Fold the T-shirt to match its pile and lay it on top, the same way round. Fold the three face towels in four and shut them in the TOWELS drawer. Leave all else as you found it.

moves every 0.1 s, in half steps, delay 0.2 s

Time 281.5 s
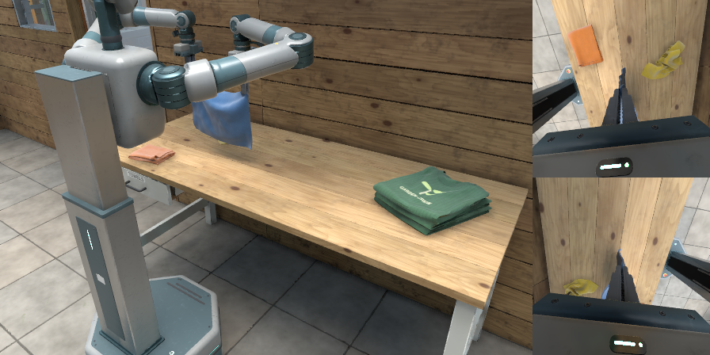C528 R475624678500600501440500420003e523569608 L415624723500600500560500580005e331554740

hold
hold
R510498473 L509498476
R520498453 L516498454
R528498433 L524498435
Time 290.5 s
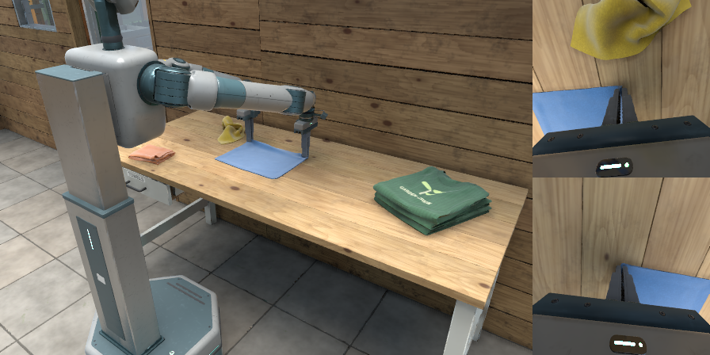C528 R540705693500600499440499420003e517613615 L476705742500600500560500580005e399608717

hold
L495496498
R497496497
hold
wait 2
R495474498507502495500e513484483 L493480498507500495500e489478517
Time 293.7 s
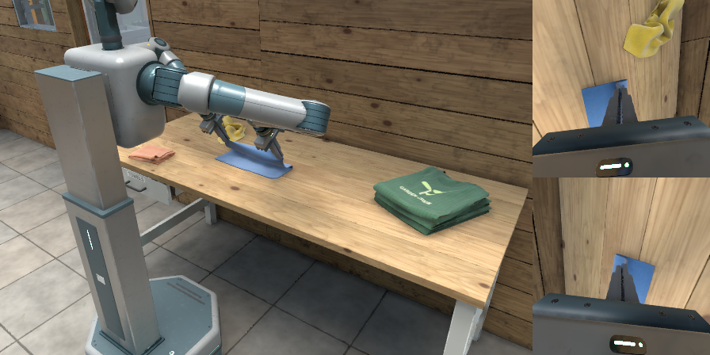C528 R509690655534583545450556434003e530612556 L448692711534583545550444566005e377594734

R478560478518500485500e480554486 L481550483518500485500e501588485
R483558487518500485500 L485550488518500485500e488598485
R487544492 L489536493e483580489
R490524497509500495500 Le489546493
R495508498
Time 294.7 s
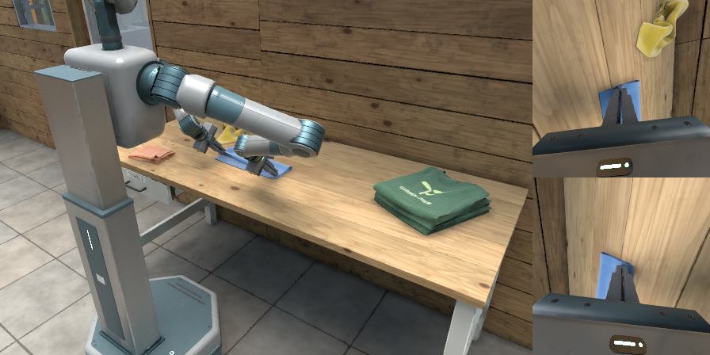C528 R504703650542572556456570443003e525624552 L444703707542572555544431557005e376612731

hold
hold
L498500501
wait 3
R497498499499500498510
R497496499499500498506 L496496499502500499505
hold
R497496499500500500505 L497496497499500498505
L497496497
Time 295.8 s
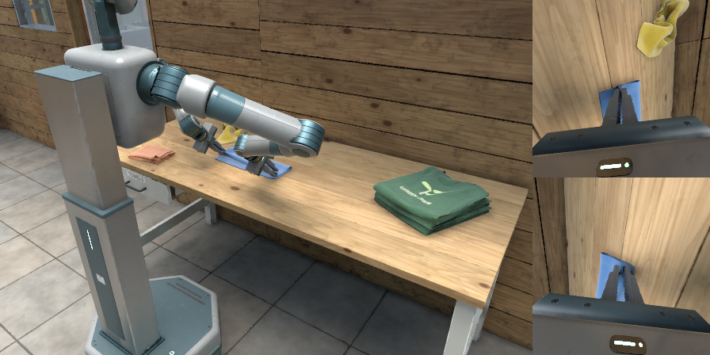C528 R504703650542572555457570443008e525624552 L444703707542572555544431557010e376612731

R497496499500500500509 L497496499499500498505
L497496499
L497496499
R497498499
hold
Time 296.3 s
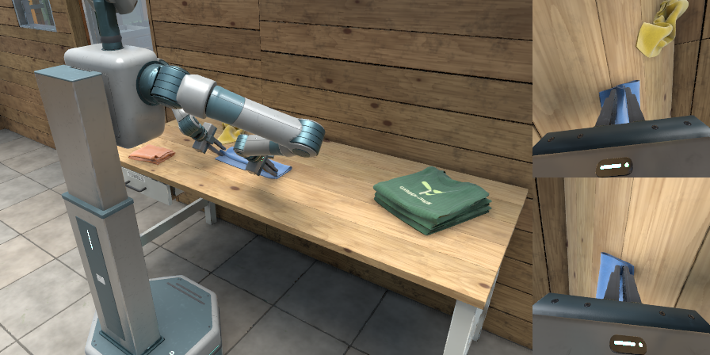C528 R504703650542572555457570443013e525624552 L444703707542572555543430557020e376612731

hold
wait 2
R497500497490498508500 L495500498490498508500
R494500494480498515500 L494502494480498515500
R493500492473498520500 L490502491474498522500
R490502489468500524503 L490502489470500523500
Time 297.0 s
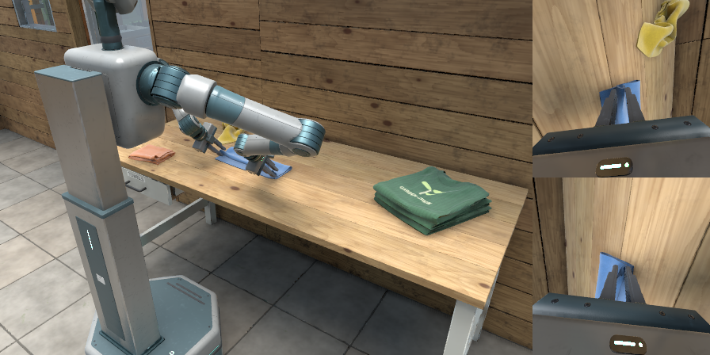C528 R504703650540575553455566440017e526622552 L444703706540575553545434560020e375611731

R487502488468500524500 L489502487468500524500e492456513
R487500486466500524500 L486502484466500524503
R483500482466500524500 L484502478466500524500
R482500479466500524500 L481504475466500524500
R479502476468500524500 L477504470466500524500
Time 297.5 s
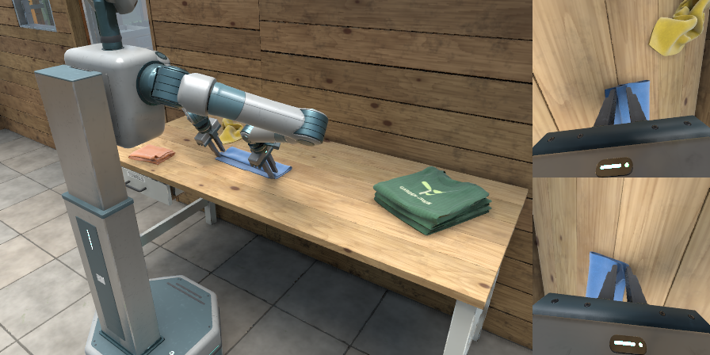C528 R502704647526590535446543428020e529615557 L442704704526590535554456572023e373603734

R476500474470500523500 L474502467468500524500
R475498471477500519500 L470500462474500517500
R472496469484500514500 L468498458483500512500
R474496467488500508500 L465496455490500508500
R474492467491500505505e504490499 L466492457493500505506e502498499
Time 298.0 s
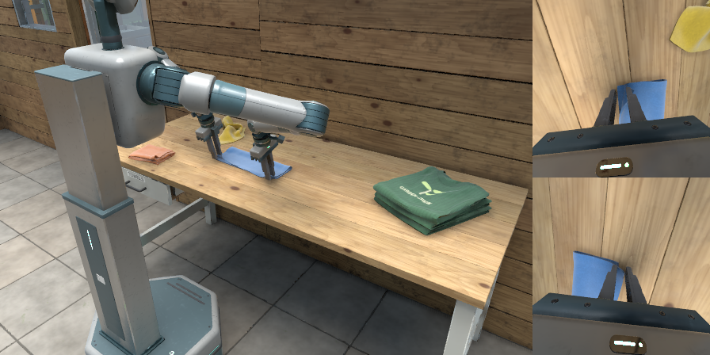C528 R498705642513598517442521422020e530611561 L437705697512598517558479578023e372600735

R481482469491500505500 L468482462493500505500
R488470472491500505500 L469472473491500505500
R496460476491500505500 L473460482492500507500
R499454479493500505504 L477454489494500506505
R502450480495500504500 L480450492493500505500
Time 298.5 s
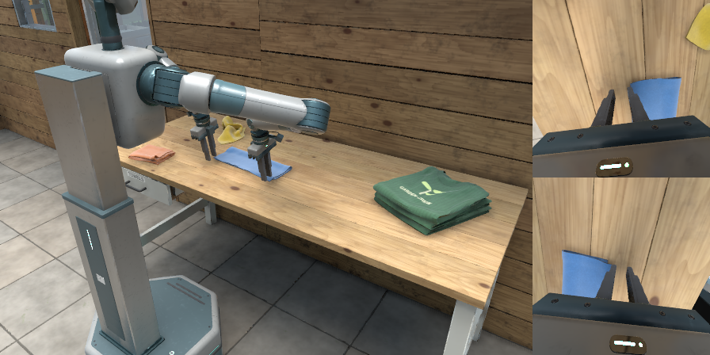C528 R495701636509599511441514421025e531608559 L431701690509599512559485579029e371598736

R504450482495500504500 L481450494495500504500
R505450483495500504500 L482448496495500504500
R506452485495500504500 L482452498495500504500
R505464490 L487464500
L491480499
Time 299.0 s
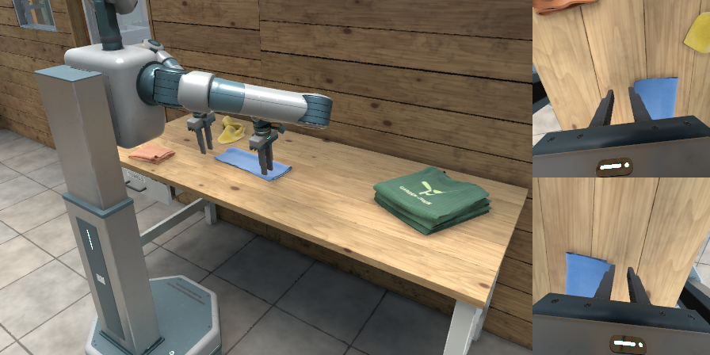C528 R496692633506599508441510420029e532602555 L428692689506599508560490580034e368591738

hold
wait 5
R496498501
hold
hold
hold
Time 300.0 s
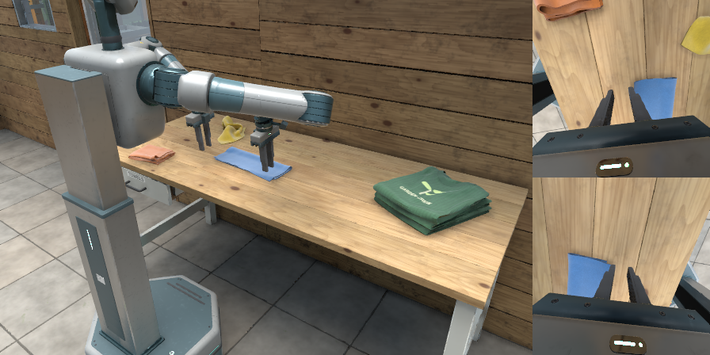C528 R497689632505600507441509420029e532601555 L427689689505600507560491580034e367589738

L507496508498486501503
L515494518496470501505
R497498499 L523492524496458501500e504500499
L524494528496452499500e500502500
L526494527494450500500
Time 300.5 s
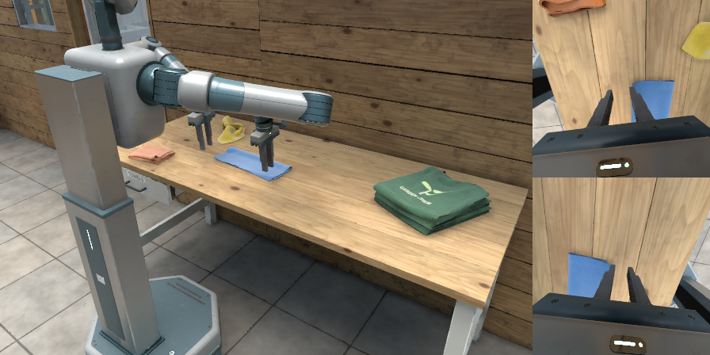C528 R497689632505600507441509420029e532601555 L429689691504600506549493587039e367589738

L524496526494450500504
L524496526494450502500
L523496524494450502500
L521498524496450501500
L521498523496450499503
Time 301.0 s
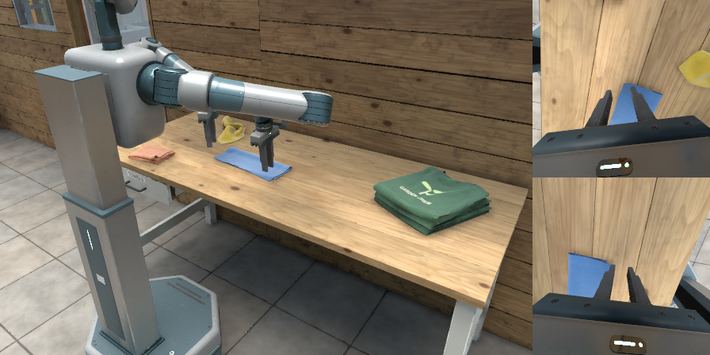C528 R497689632505600507441509420029e532601555 L435688696501600503517497598043e368591738

L521498523496452499500
L521498523494452500500e500506500
L521502524493452498500
L523506524495450498500
L524512526494450496500
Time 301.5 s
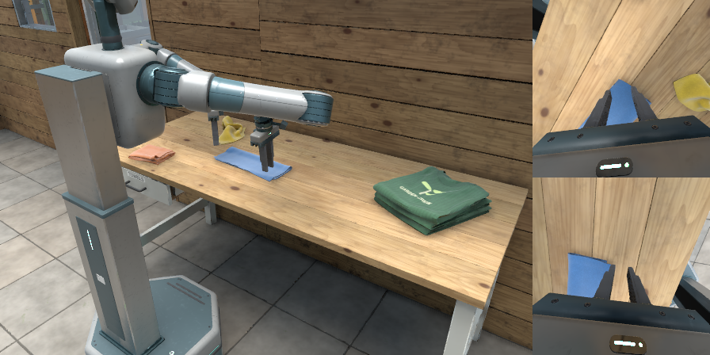C528 R497689632505600507441509420029e532601555 L439688701500600499484501599046e368592738

L523518524494450496503
L523524524494452496500
L523526524494452496500
L522528520494452496500
L519528519494450496500e497528497
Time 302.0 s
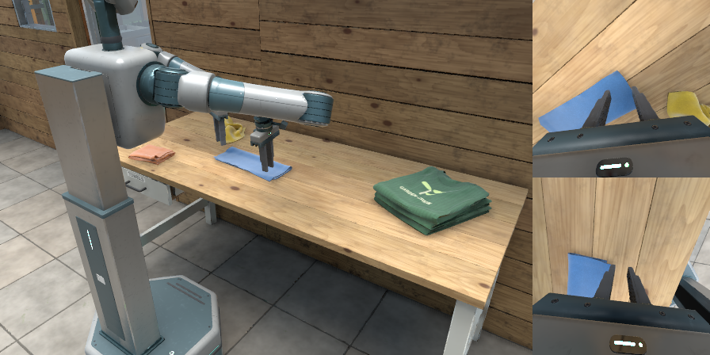C528 R497689632505600507441509420029e532601555 L444692706503600496452505587049e367597738

L513528514494450494500e493526498
L510530509494454494500
L504550505494466496500
L503568501
L499562498
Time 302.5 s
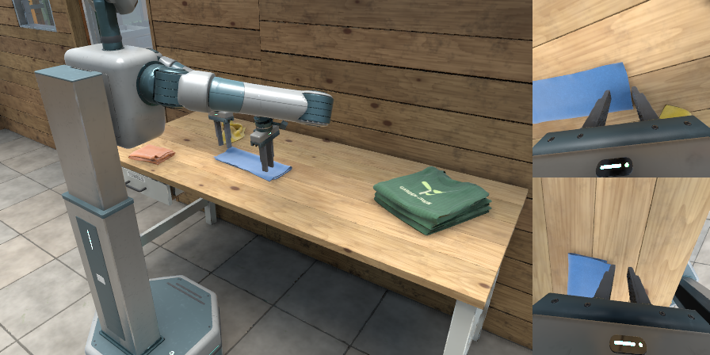C528 R497689632505600507441509420029e532601555 L448698709508599493427510567049e366603737

hold
hold
hold
hold
hold
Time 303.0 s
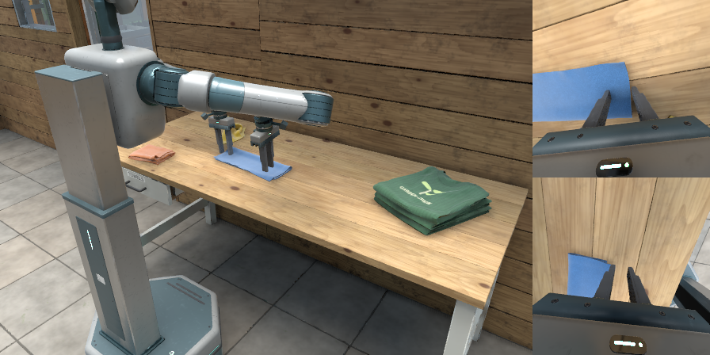C528 R497689632505600507441509420029e532601555 L448706709508599492425511565049e366608736

hold
L497502499
L497504499502500499500
L497506499
L499506498
L499506498
L499508498
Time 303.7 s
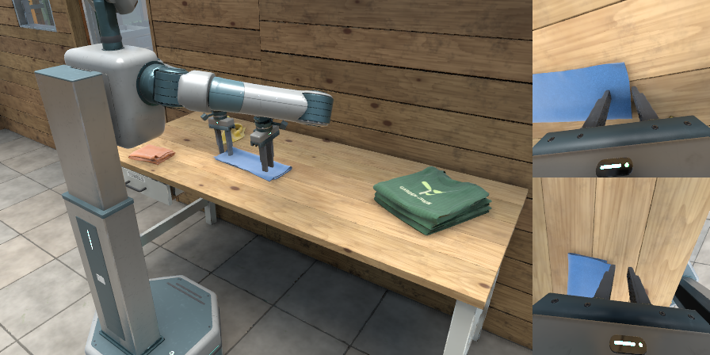C528 R497689632505600507441509420029e532601555 L448707709508599493425511565049e366609736

L497508499
L497508499
hold
L497506499500500500495
L499504498
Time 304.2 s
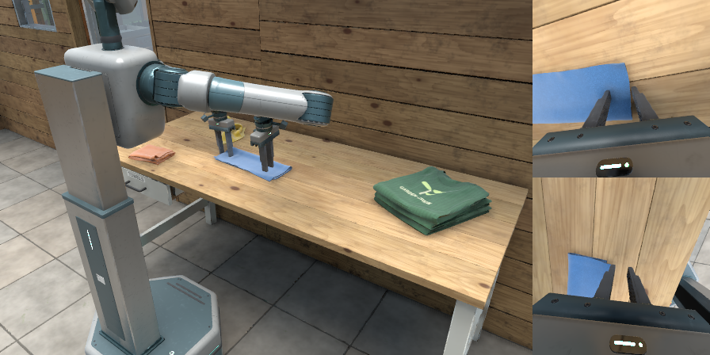C528 R497689632505600507441509420029e532601555 L448708708509599493425511565049e367610735

L501504496497500499494
L502504495
L502502495497500497496
L504504492497500497500
L504502492497500497495
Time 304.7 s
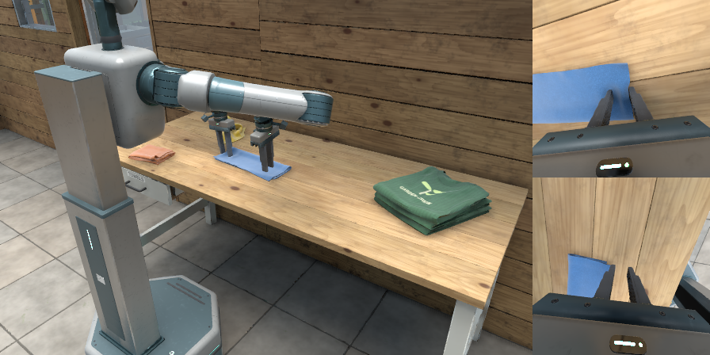C528 R497689632505600507441509420029e532601555 L449708708509599492425512565034e366610735

L506504492496500495500
L504502494496500495495
L504502494496500495500
L502504495496500495495
L504504492495500493500
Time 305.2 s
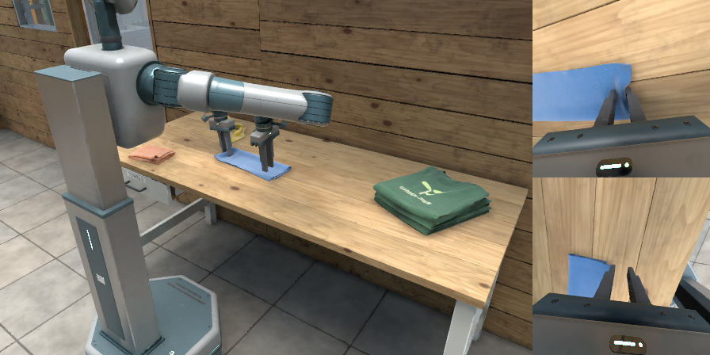C528 R497689632505600507441509420029e532601555 L450708707512599490425516564024e365611736

L504502492493500492495
L504502492
L502502493496500495495
L504502492
L504502492499500498494
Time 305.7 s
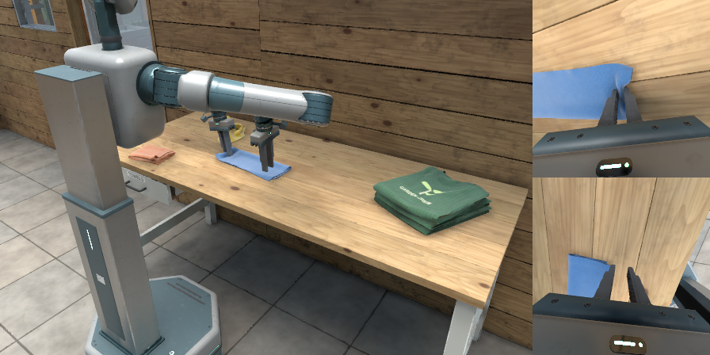C528 R497689632505600507441509420029e532601555 L451708706516598487426521564012e363613736

hold
L502504495500500500495
L501504496500500500495
hold
hold
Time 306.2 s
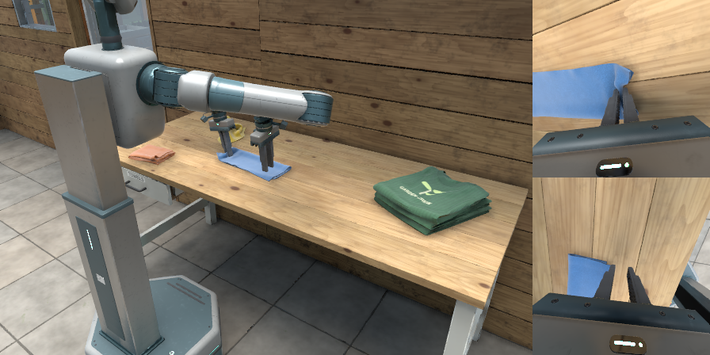C528 R497689632505600507441509420029e532601555 L452708705517598486426522563008e363613736

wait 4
L482476504
L466452512499498503500
L441444525501496504500
L421450534502494506500
L406464539502494506500e426462526
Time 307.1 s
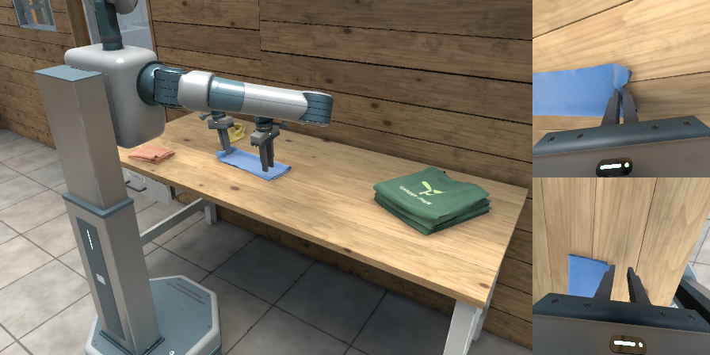C528 R497689632505600507441509420029e532601555 L448703707517598486425522563007e359610738

L401472543502496506500e421466523
L399482546503496508500
L401488549
L401492551504498505500
L402496553504500505500
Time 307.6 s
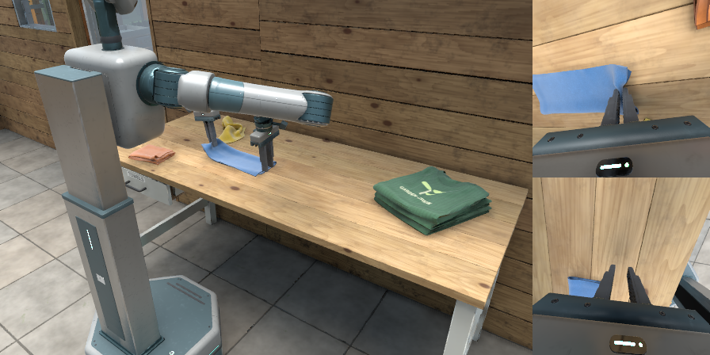C528 R497689632505600507441509420029e532601555 L430698715514598488423518561007e342603743

L403496555
L406498558503500503500e416484502
L407498562503500503500e417482499
L410498563e425482496
L410500565504500505500
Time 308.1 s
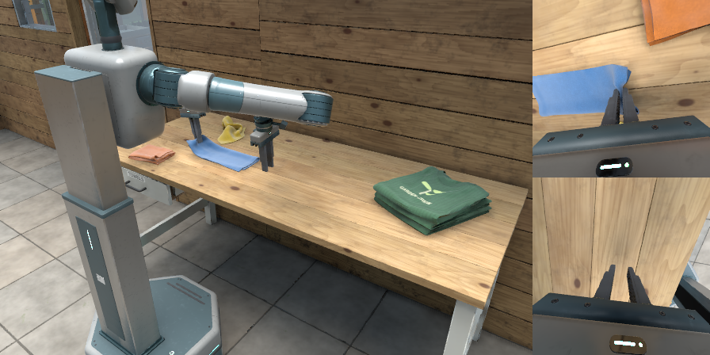C528 R497689632505600507441509420029e532601555 L411697727512599490422515561007e324601743

L413500566
L414502568
L414502568501498504500
L414502568
L414504568503498503500e440490487
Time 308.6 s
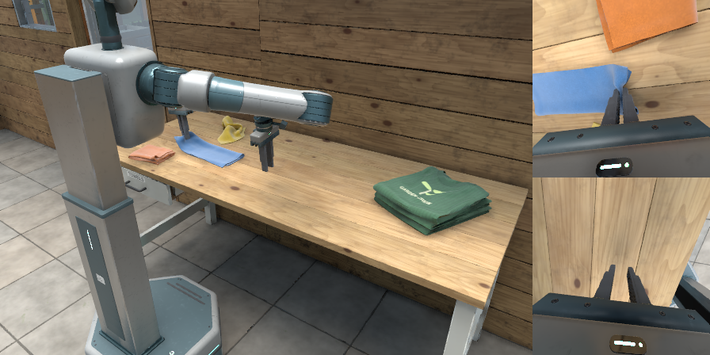C528 R497689632505600507441509420029e532601555 L394698740510599491422513561007e309598742

L413504566503500503500e442486486
L414504568
L414504568503500503500
L413506566
L413506566503500503500
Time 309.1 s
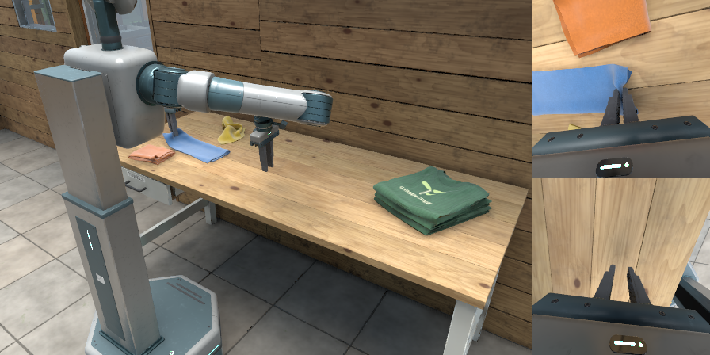C528 R497689632505600507441509420029e532601555 L377699754509599492422512561007e296596739

L413506566503500503500
L415508566504500505500
L413510566e473496488
L415512566e480498492
L413514566503498503500e480502490
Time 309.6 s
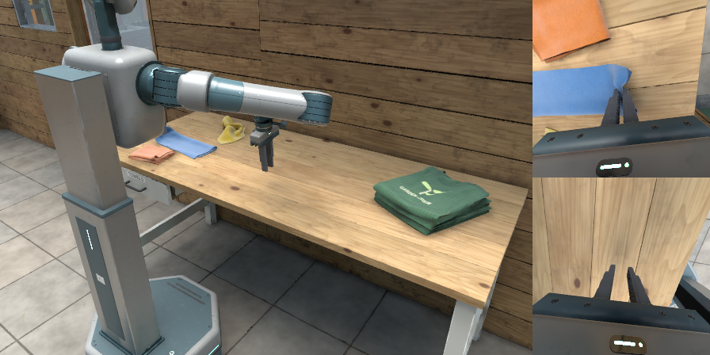C528 R497689632506600507441509420029e532601555 L360701767507600494422510562007e288596735

L415516566506500504500e485504493
L417516560e490506495
L439512544
hold
hold
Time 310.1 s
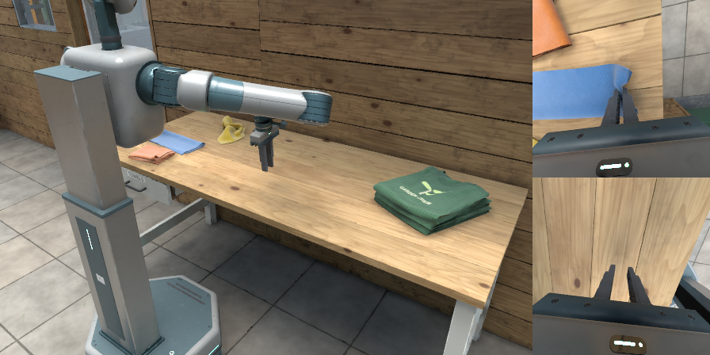C528 R497689632506600507441509420029e532601555 L344704779506600495422507562007e284596733

L496498501
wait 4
L501498497
L503496497
hold
hold
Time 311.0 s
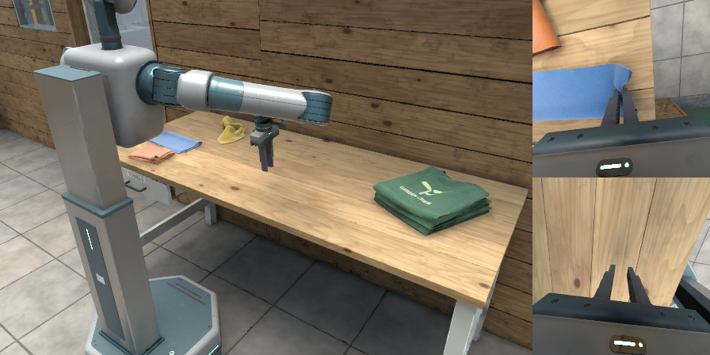C528 R497689632506600507441509420029e532601555 L343705781505600496422507562007e283597733

hold
hold
L503474497505502507500
L508450493512504515500
L516432486515506520500
L522428478519506523500
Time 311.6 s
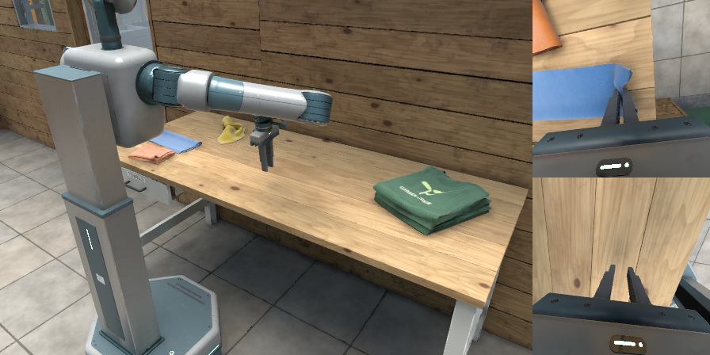C528 R497689632506600507441509420029e532601555 L343703781504600497422505562007e283595733

L529432473518504521500
L534436469518502521500
L539442465515500520500
L544448462515500518500e541478520
L549454458515500518500e550478523
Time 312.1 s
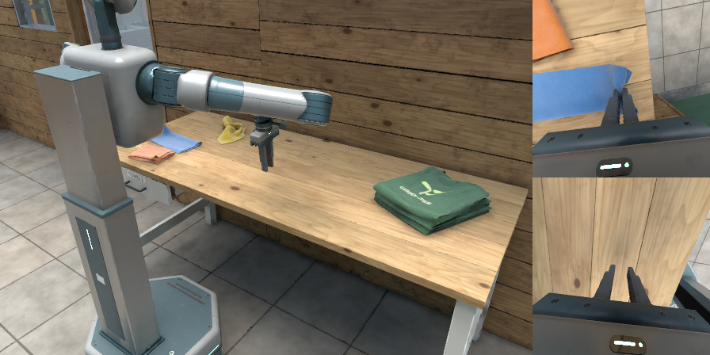C528 R497689632506600507441509420029e532601555 L349690776490599509424487564007e286590735

L550462455515500518500
L553466452515500518500
L555470451512500517500
L555476451512500517500
L557480451512500517500
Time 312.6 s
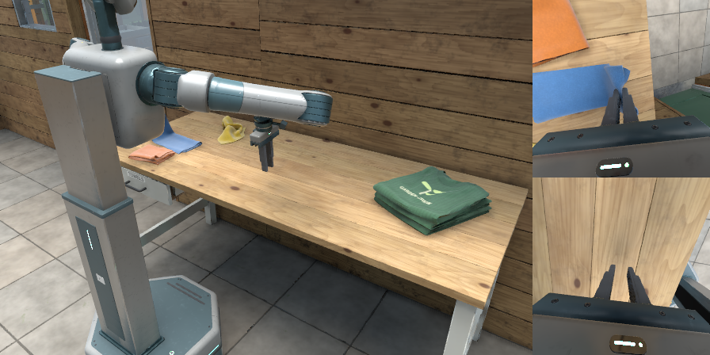C528 R497689632506600507441509420029e532601555 L358682768478596519427472562007e296587739

L556486449514500516500
L558490448514500516500e598502521
L556498449513500514500e603506517
L556502449513500514500e606510514
L556508449512500515500e613516509
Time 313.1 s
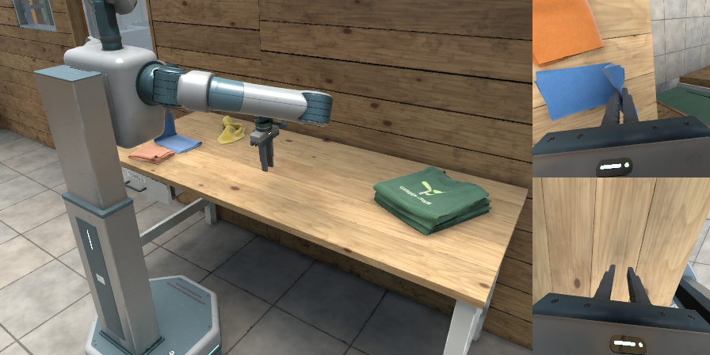C528 R497689632506600507441509420029e532601555 L370679758468591527431459559007e314587743

L556512449512500517500e612520506
L557516451514500516500e621522500
L555520451515500518500
L551526453515500518500
L550530455515500518500
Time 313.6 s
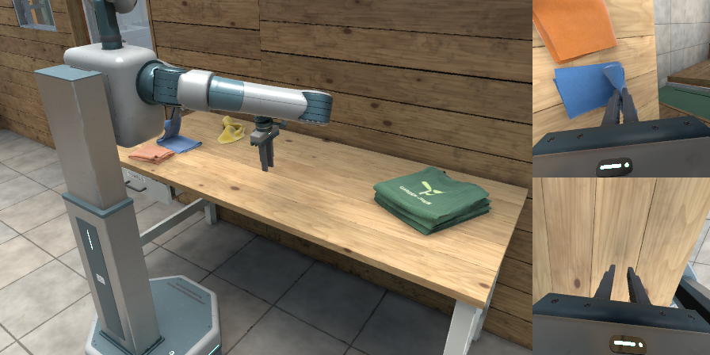C528 R497689632506600507441509420029e532601555 L381681749459585534436447555007e336591744

L547538458516502516500e621528477
L542546462517502518500e625528469
L535552467517502518500e619532465
L530560471517500519500
L522564478518500521500
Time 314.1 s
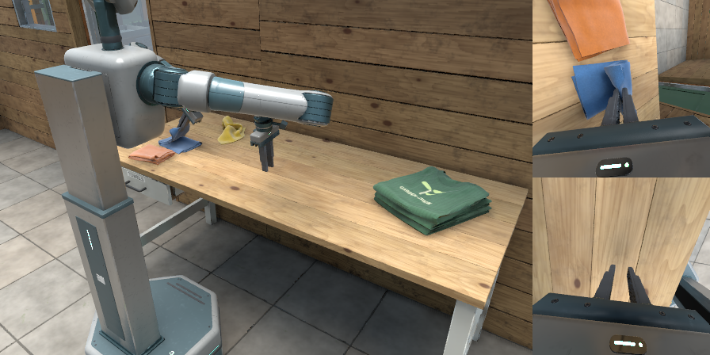C528 R497689632506600507441509420029e532601555 L391689741449575543443433549007e359597740

L516564484517500519500
L507548491513500514500
L502526495
hold
hold
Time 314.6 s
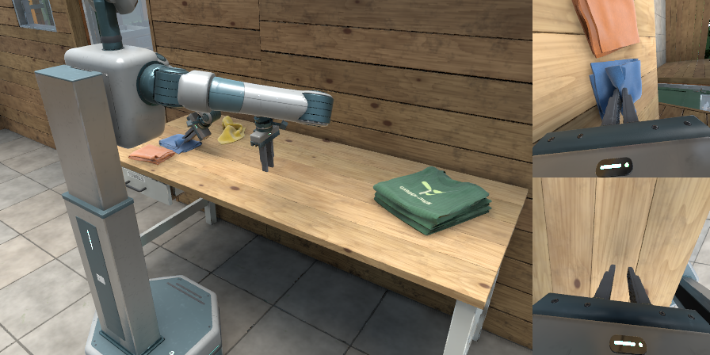C528 R497689632505600507441509420029e532601555 L395700737440563550453422541007e374608733

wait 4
L496500499
hold
hold
L501500496
L505502490503502501500
L507502489
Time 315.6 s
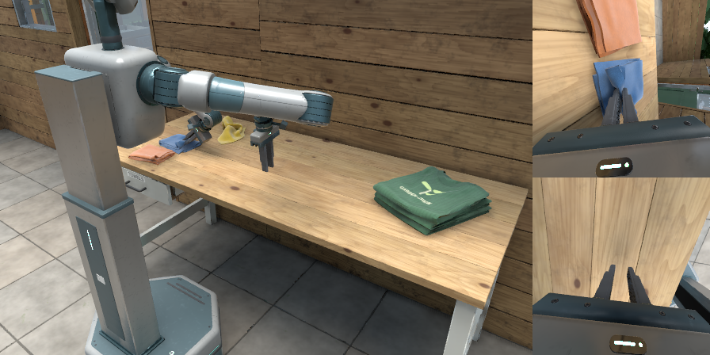C528 R497689632505600507441509420029e532601555 L395701737440562551453422540007e374609733

hold
hold
hold
hold
L498498501499500498506
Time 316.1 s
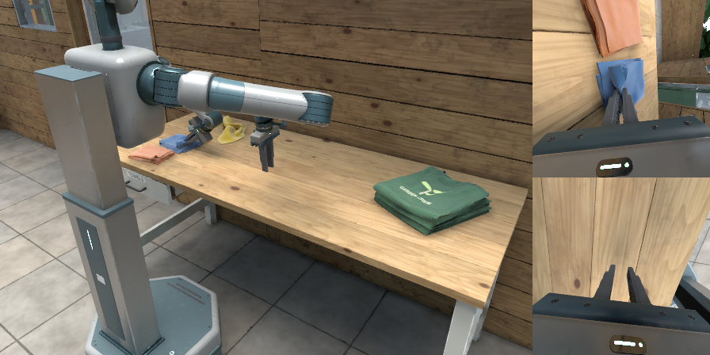C528 R497689632505600507441509420029e532601555 L397702735440561552454421540007e376610732

L499496498497500497510
hold
L499496498497500497509
L499496498497498497500
L499496498
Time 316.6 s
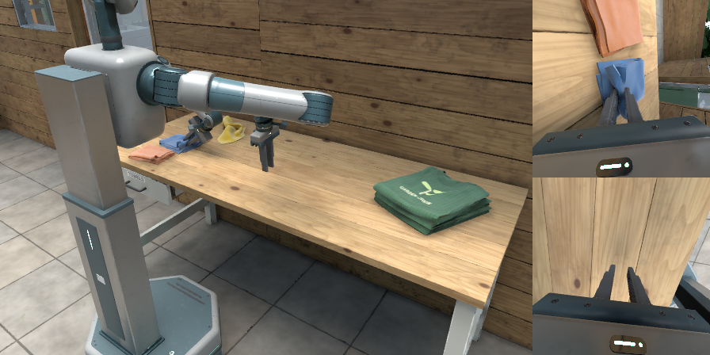C528 R497689632505600507441509420029e532601555 L397701735441563551453422541026e375609732

L499496498499500496500
hold
L498498501499500498500
hold
hold
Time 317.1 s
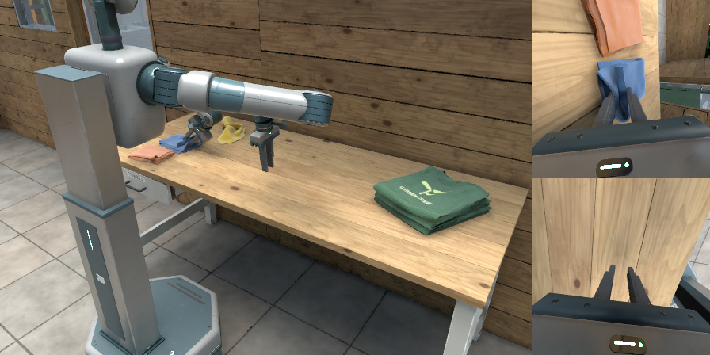C528 R497689632505600507441509420029e532601555 L397701735442564550451423542026e374608733

L497498499
hold
L502500495497500497503
L516502484490500489500
L530504471482500479500
L543504460475500471500e477482514
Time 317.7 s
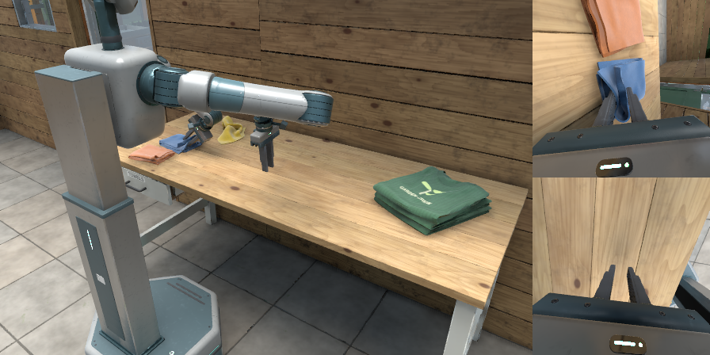C528 R497689632505600507441509420029e532601555 L398701735442565549450424542029e373608733

L551502453474500467500
L559494450474500467500
L561484451474500469503
L560470464475502471500
L555460481474504473500
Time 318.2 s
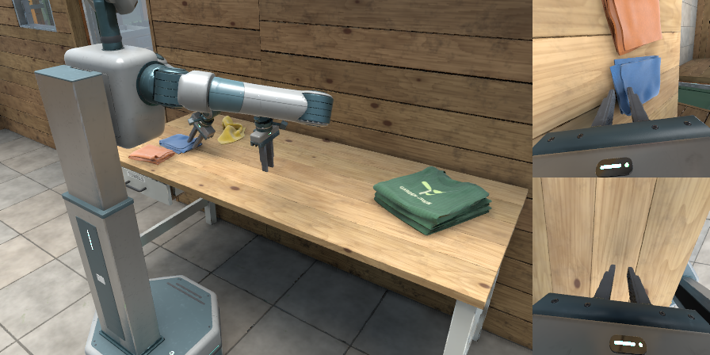C528 R497689632505600507441509420029e532601555 L407701727457582537438443553031e369605736

L550452504474508475500
L546452522476510479500
L544452536479512482500
L543452544484510484503
L544454546487510486500e482472508
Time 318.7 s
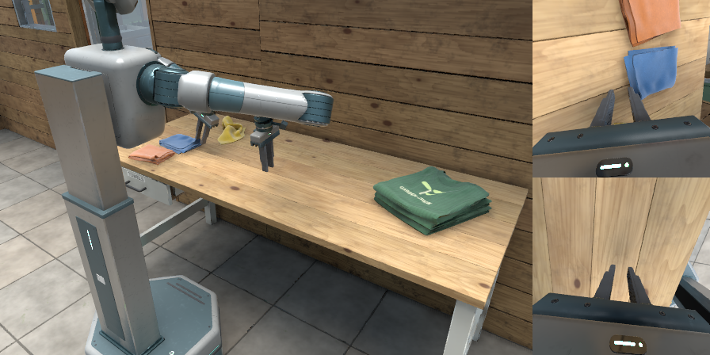C528 R497689632505600507441509420029e532601555 L418694725473593524432464564032e362599739

L542454549487508488500e487474506
L544456548488508489500e495474504
L545456550488508489500e501480502
L545456550490508491500e506480500
L543456551490508491500e508482499
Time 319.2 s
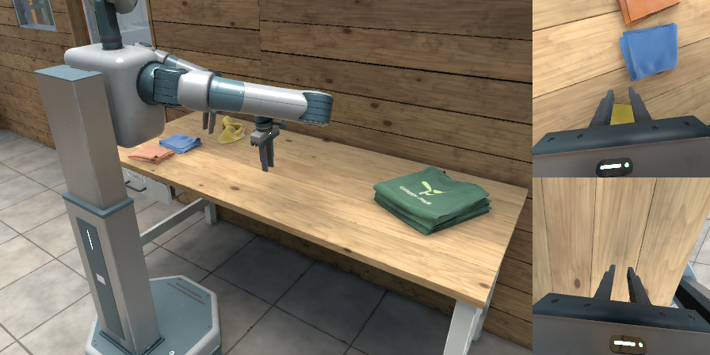C528 R497689632505600507441509420029e532601555 L427685735482597515434476571035e359594741

L543454551492508490500
L539458546493506492500
L526470531
L514484516497502497500
hold
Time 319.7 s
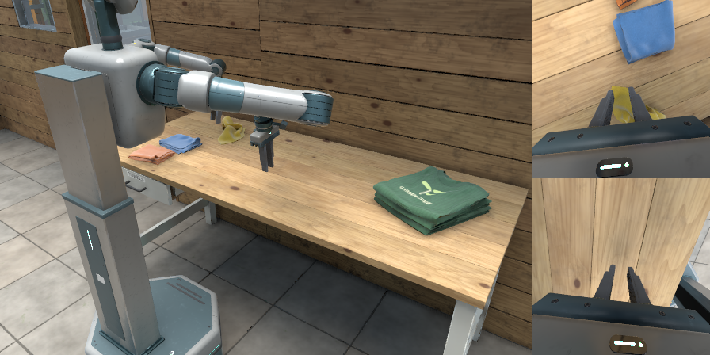C528 R497689632505600507441509420029e532601555 L436677745488599510436485576035e361591740

hold
hold
L510500509501514497500
L524502519501530497500
L536504530501542497500
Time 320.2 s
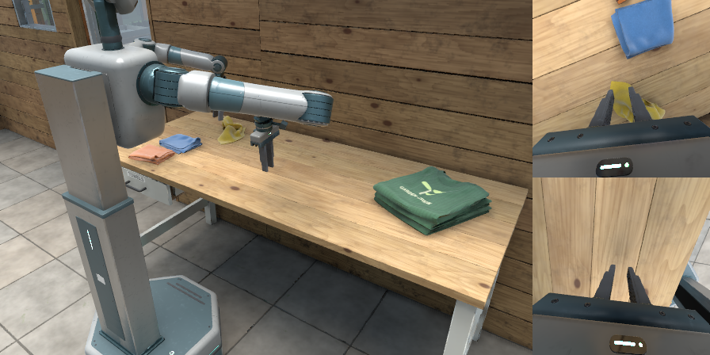C528 R497689632505600507441509420029e532601555 L437676746489599509437486576035e361591740

L539506533501548497500
L540506535503548497500
L541506532503550497500
L541504532503550497500e532504489
L542504534503550497500e536504488
